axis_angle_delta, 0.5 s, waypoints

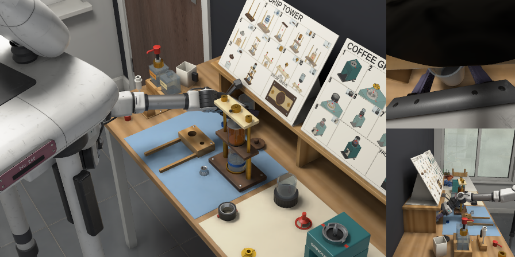R 975 -4 42, 81 -14 -58, -17 -99 0, 73. Camera -439 -973 1329, 59 51 -62, 62 -78 -5

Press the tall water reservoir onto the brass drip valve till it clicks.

position: 0.0 0.1 0.0; gripper: 3.3
